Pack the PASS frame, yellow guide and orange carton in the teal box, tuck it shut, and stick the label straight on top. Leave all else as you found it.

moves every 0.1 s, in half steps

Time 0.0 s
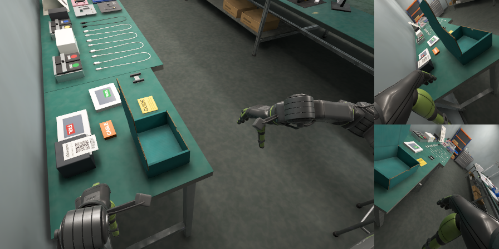C548 R556640370500600499456501590096t515488623i521606624m504606625r487607622l472604602e637617366 L453641304501600500543500410096t515512623i521394624m504394625r487393622l472396602e473638222

R502498500 L502498500
Rt500499499i500502499
Rt500492497i500509496m500505498r500503499
Rt498485492i500517490m500512493r500509495l499505497
Rt499480487i500522484m500520486r500515490l499511492
Rt500484487i500517488m500515489r500516488l498517485
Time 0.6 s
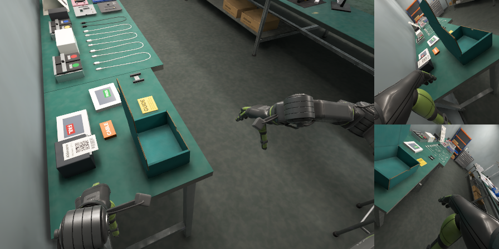C548 R556640370500600499456501590096t514473616i521621617m504618618r487615617l471609599e637617366 L453641304501600500543500410096t515512623i521394624m504394625r487393622l472396602e473638222

Rt500491491i500510490m500510491l499513488
Rt501496495i500504495m500506495r500509493
Rr500506495l499504495
Rt501500500i500498501m500500501r500502499l500502498
R515498505t500502502i500497502m500499501r500497502l501500501
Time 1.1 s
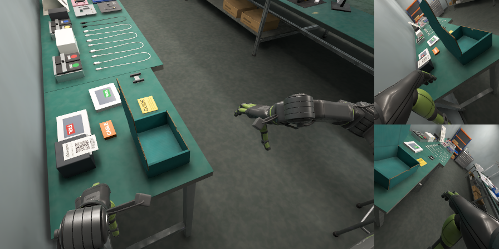C548 R556640370500600499456501590096t515464606i521630607m504630609r487630605l470622587e637617366 L453641304501600500543500410096t515512623i521394624m504394625r487393622l472396602e473638222

R534498518500498500500t500511508i500493505m500496502e545484504
R555500532t500504503i500498501m500498501r500498502e567482501 L504496499
R571500543500496502500t500512508i500493504m500494503e582494494
R579502550500496502500t500497499i500501500m500499501e590500489
R581502552500496500500t500504503i500497502m500498501e586500484
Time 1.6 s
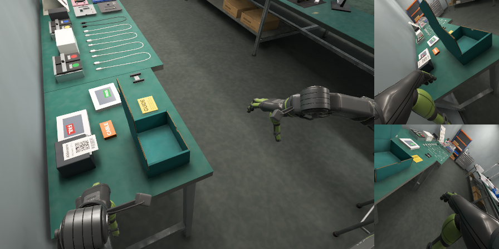C548 R571640380500600500454500589096t515474614i521622612m504624612r487627608l471621589e656615365 L453641304501600500543500410096t515512623i521394624m504394625r487393622l472396602e473638222

R579500550500496500500t500494496i500503498m500502499
R576500549502496500500i500502499m500501500
R567500542502496500500
R551500531
R530500519
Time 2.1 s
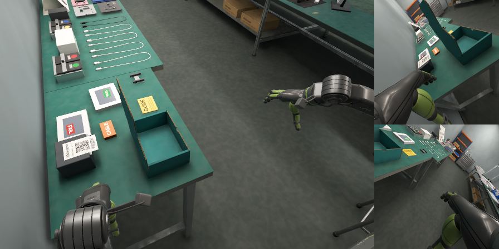C548 R589641392500600500450500587096t515468611i521625611m504626612r487627608l471621589e674615359 L453641304501600500543500410096t515512623i521394624m504394625r487393622l472396602e473638222

R511498506
hold
R502498498500500500500
hold
R502492498e500496500 L502492498e500494500
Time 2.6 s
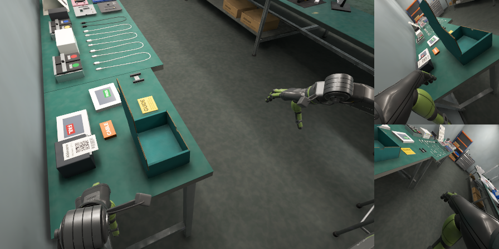C548 R590641393500600500450500587096t515468611i521625611m504626612r487627608l471621589e675614359 L453641304501600500543500410096t515512623i521394624m504394625r487393622l472396602e473638222

R502478498e500482500 L502478498e500480500
R502462498e500466500 L502462498e500464500
R502450500e500456500 L502450500e498454500
R502446500e498454502 L504444499e496452503
R502454498e498458500 L504452497e498458502
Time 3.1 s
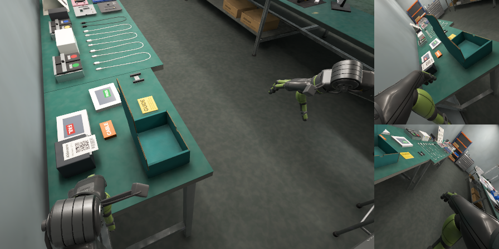C548 R590630393500600500450500587096t515468611i521625611m504626612r487627608l471621589e675605359 L453631304501600500543500410096t515512623i521394624m504394625r487393622l472396602e472628222

R502460498e500460500 L502458498e500462500
R502466500e502464500 L502466500e502466500
R504480499e504474497 L502480500e506476497
hold
hold
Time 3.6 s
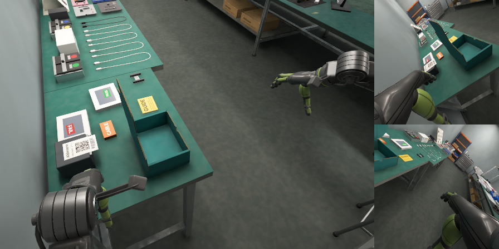C548 R590624393500600500450500587096t515468611i521625611m504626612r487627608l471621589e676597359 L453624304501600500543500410096t515512623i521394624m504394625r487393622l472396602e473621222

hold
hold
hold
B501498502
B503495506
B506490511
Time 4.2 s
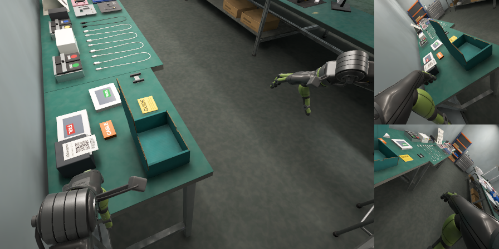C548 R590624393500600500450500586096t515468611i521625611m504626612r487627608l471621589e675598360 L453624303501600500544500410096t515512623i521394624m504394625r487393622l472396602e474621222

B508485517
R505500503 B511481523
B514476528
B517472533
B519468537
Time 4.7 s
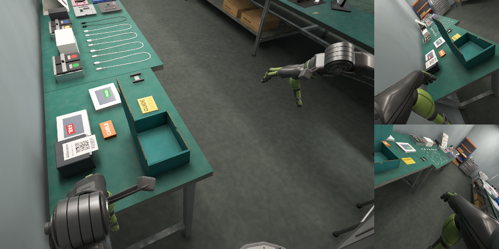C548 R584624403500600500442500581096t515468611i521625611m504626612r487627608l471621589e672598378 L456624301501600501552500415096t515512623i521394624m504394625r487393622l472396602e485621222

B521464542
B524461547
B526457551
L502498502 B528454554
B530451558
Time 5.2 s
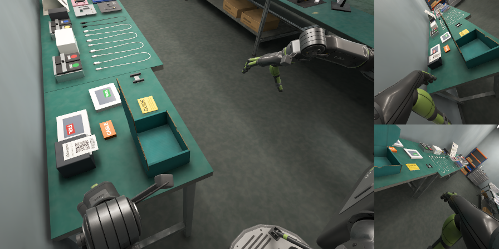C548 R572624419500600500429500571096t515468611i521625611m504626612r487627608l471621589e661598412 L462624297501600501565500424096t515512623i521394624m504394625r487393622l472396602e506621224

B532449561
B534446564
B536444567
B537442570
B538441572
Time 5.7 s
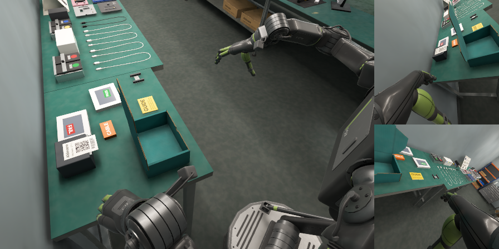C548 R546624440500600500413500549096t515468611i521625611m504626612r487627608l471621589e637598455 L474624294500600501583500445096t515512623i521394624m504394625r487393622l472396602e533621234

B539440573
B539439573
B540438574
B540438574
B539439574
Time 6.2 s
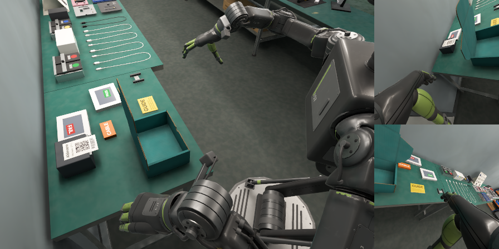C548 R514624455500600500403500523096t515468611i521625611m504626612r487627608l471621589e597598494 L486624294500600501596500470096t515512623i521394624m504394625r487393622l472396602e559621252

B539439574
B539439573
B538441571
B536443569
B535445567
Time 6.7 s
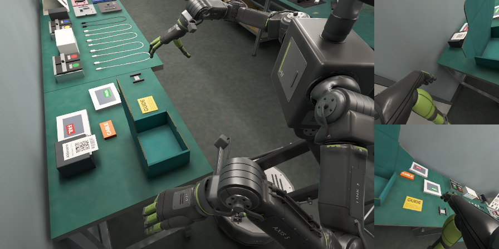C548 R484624459500600500400500498096t515468611i521625611m504626612r487627608l471621589e549598519 L496624296500600501600500495096t515512623i521394624m504394625r487393622l472396602e579621277

B534446564
B532449561
B530451558
B528454554
B526458550
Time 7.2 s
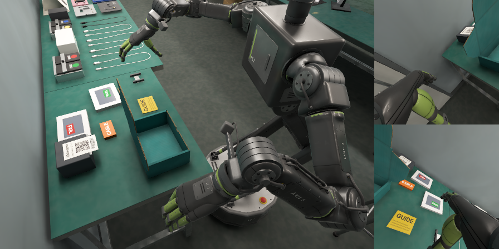C548 R452624456500600500404500472096t515468611i521625611m504626612r487627608l471621589e506598530 L506624301500600501598500521096t515512623i521394624m504394625r487393622l472396602e590621301

B524461547
B521465542
B519468537
B516472532
B513477527
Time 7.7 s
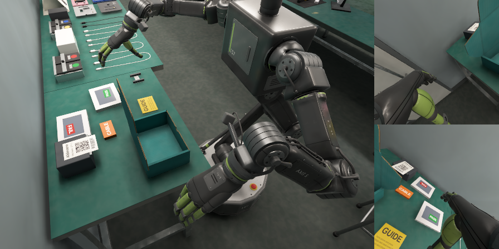C548 R434624450500600500409500458096t515468611i521625611m504626612r487627608l471621589e475598531 L511624305500600501593500536096t515512623i521394624m504394625r487393622l472396602e594621318

B511481522
B509485517
B505490512
B503495506
hold
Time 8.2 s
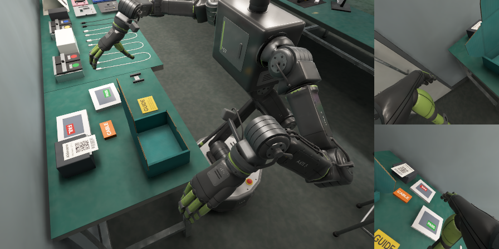C548 R427624447500600500412500453096t515468611i521625611m504626612r487627608l471621589e464598531 L512624307500600501591500541096t515512623i521394624m504394625r487393622l472396602e595621325

hold
hold
hold
hold
R489522506
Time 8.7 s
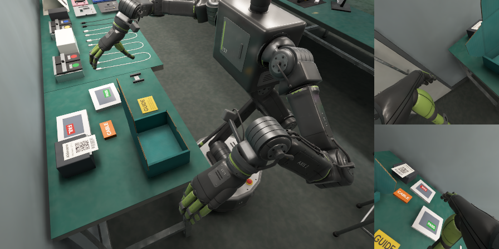C548 R427624446500600500412500453096t515468611i521625611m504626612r487627608l471621589e464598531 L513624307500600501591500541096t515512623i521394624m504394625r487393622l472396602e595621325

R477548508
R463572511
R454588513
R452596515
R454592515
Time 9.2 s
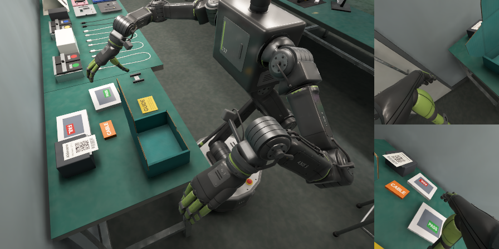C548 R417644449500600500412500453096t515468611i521625611m504626612r487627608l471621589e466605532 L513624307500600501591500541096t515512623i521394624m504394625r487393622l472396602e595621325

R463572511
R477548506
R491524504
R498506502
R500498502500500500500
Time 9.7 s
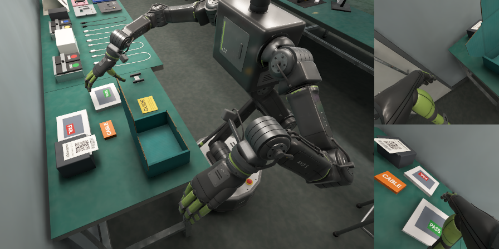C548 R411656450500600500412500453096t515468611i521625611m504626612r487627608l471621589e467609531 L513624307500600501591500541096t515512623i521394624m504394625r487393622l472396602e595621325

hold
hold
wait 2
R502496502
R503494504
hold
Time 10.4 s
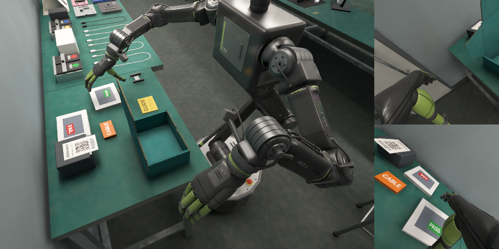C548 R411656450500600500412500453096t515468611i521625611m504626612r487627608l471621589e466609531 L513624307500600501591500541096t515512623i521394624m504394625r487393622l472396602e595621325

hold
hold
R489518506
R476540511
R472552512
R474552511
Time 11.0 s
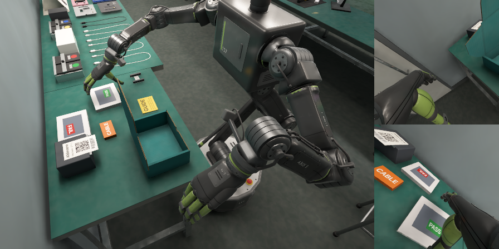C548 R407663452501600500412501453096t515468611i521625611m504626612r487627608l471621589e467611530 L513624307500600501591500541096t515512623i521394624m504394625r487393622l472396602e595621325

R483546507
R493538505
R498534502
R500530502
R502516502
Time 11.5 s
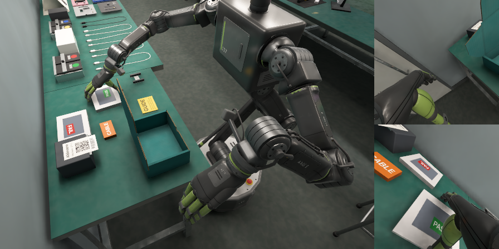C548 R404674453500600500412500453096t515468611i521625611m504626612r487627608l471621589e467615528 L513624307500600501591500541096t515512623i521394624m504394625r487393622l472396602e595621325

hold
R500498502
R500498502
Rt500503503i500494505m500494505r500493505l501494506
Rt500509507i500488509m500488509r500487509l501488510
Rt500511508i500488509m500488509r500487509l501489509
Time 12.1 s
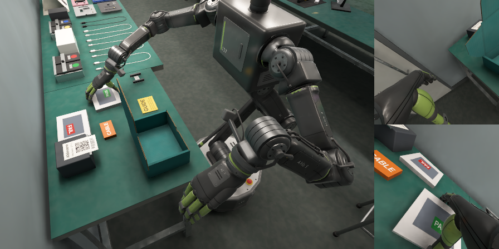C548 R404675453500600500412500453096t515472614i521620616m504620617r487620613l472615595e467616528 L513624307500600501591500541096t515512623i521394624m504394625r487393622l472396602e595621325

Rt500509505i500494504m500495503r500495503l500495504
Rt500505503l500498502
Rt500508503i500491503m500497500r500498501
Rt500518506i500485505m500493501
Rt500522506i500483505m500492501r500496501
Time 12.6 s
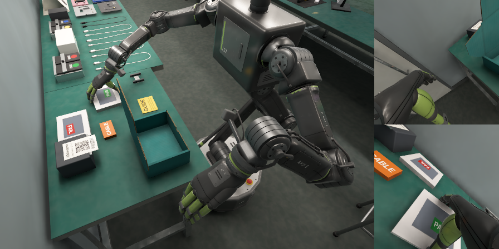C548 R404675453500600500412500453096t515477618i521615619m504615620r487615617l472608600e467616528 L513624307500600501591500541096t515512623i521394624m504394625r487393622l472396602e595621325

Rt500523507i500481507m500488504r500496502l500498501
Rt500527507i499480507r500496501l500496503
Rr500497501
hold
hold
R502492502
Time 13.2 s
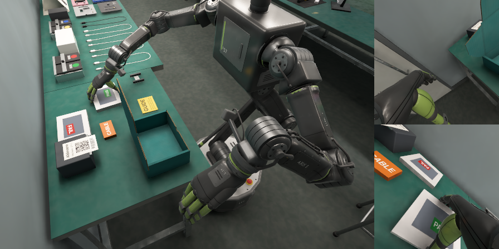C548 R404675453499600499412499452096t516478618i521615620m504613622r487614617l472604602e467616528 L513624307500600501591500541096t515512623i521394624m504394625r487393622l472396602e595621325

R500480502
R500464500
R504452499t497526506m501489502r501497501
R520446498
R539446493500502500500
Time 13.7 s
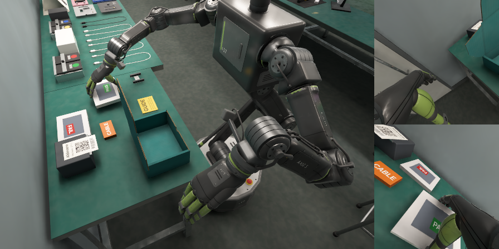C548 R407665452500600500412500453096t516479618i521614620m504614622r488614617l472604602e467612530 L513624307500600501591500541096t515512623i521394624m504394625r487393622l472396602e595621325

R566452485
R590460479
R602464479
R604464478500502500500
R603462476
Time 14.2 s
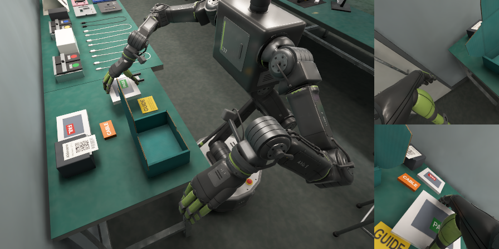C548 R429655447500600500411500454096t516479618i521614620m504614622r488614617l472604602e468610534 L513624307500600501591500541096t515512623i521394624m504394625r487393622l472396602e595621325

R603464472
R598468461500502498500t496525506i500480506r500496502
R594472449
R585476435
R577480422t498525506i500481506r500494502
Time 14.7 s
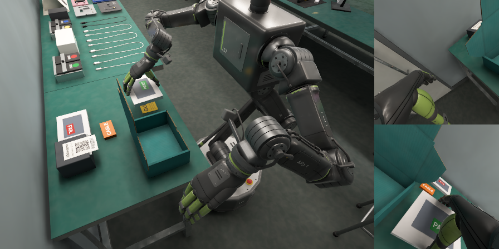C548 R457647433500600500411500455096t514479618i521614620m504614622r488614617l472604602e463613521 L513624307500600501591500541096t515512623i521394624m504394625r487393622l472396602e595621325

R567486412500502498500e469506382
R558490408e471478379
R551492405t499524506i500482506e475452381
R544492402e484438383
R540494401e496436385
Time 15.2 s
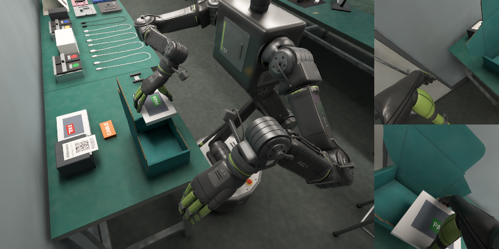C548 R470645409500600500410500456096t514479618i521614620m504614622r488614618l472604602e457605488 L513624307500600501591500541096t515512623i521394624m504394625r487393622l472396602e595621325

R536494400500502500500t499522506m500490502e510446384
R530494401t499521505i499483505r500495502
R525494408i499484505
R519496427498500500500t499520505m500491502
R511496453
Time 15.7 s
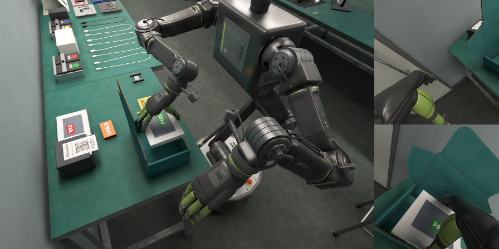C548 R479645382500600501410501457096t515479618i521614620m504614622r488614618l472604602e463598462 L513624307500600501591500541096t515512623i521394624m504394625r487393622l472396602e595621325

R506496478t499521506i500483506m500490502r500494502
hold
hold
Rt498521505i500484505r500495502
Rt498519505i500486504m501492501
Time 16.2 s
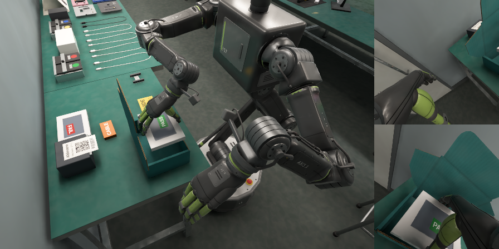C548 R479645380500600500410500457096t516478618i521614620m504613622r487614618l472604602e464598459 L513624307500600501591500541096t515512623i521394624m504394625r487393622l472396602e595621325

R500496502t498517504i500487504
Rt498516504
Rt498520505i500484505m500490501r500494502
Rt498523506i500481506m500489502r500493502
Rt498524506
R501496504t498525506
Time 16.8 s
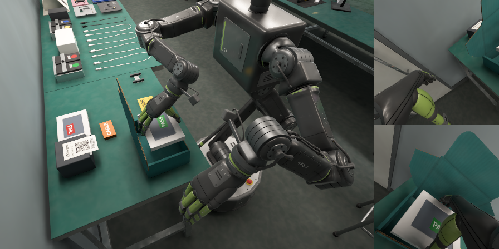C548 R479645380500600500410500457096t516479618i521614620m504614622r487613618l472604602e464598459 L513624307500600501591500541096t515512623i521394624m504394625r487393622l472396602e595621325

hold
Rt498525506
Rt497524506
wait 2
R488516500
R477534498500498500500
R482544499t497523506i500483506m501490502r501494502
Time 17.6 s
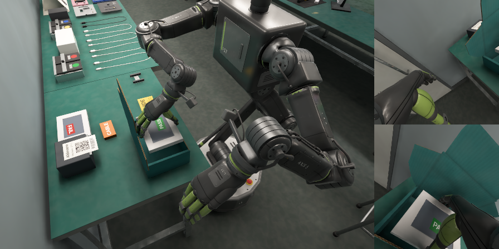C548 R477648380500600500410500457096t515478618i521614620m504613622r487613618l472604602e464599460 L513624307500600501591500541096t515512623i521394624m504394625r487393622l472396602e595621325

R490546500498498500500
R498548500
R500548502t498521505i499485504m500491501
R502548502t498519505i499486504m500492501r500495502e509530496
R500546502t498517504e510532498
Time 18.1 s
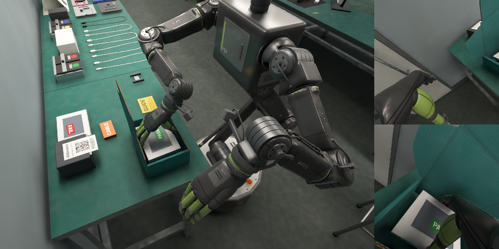C548 R475662379500600500410500456096t515478618i521614620m504613622r488614618l472604602e465606461 L513624307500600501591500541096t515512623i521394624m504394625r487393622l472396602e595621325

R501544504t498520505i500484505r500494502
R500536502500500500500t498524506i500482506m500490502r500493503
R500518502t498524506i500481506m500489502
Rt498525506r500492503
Rr500491503
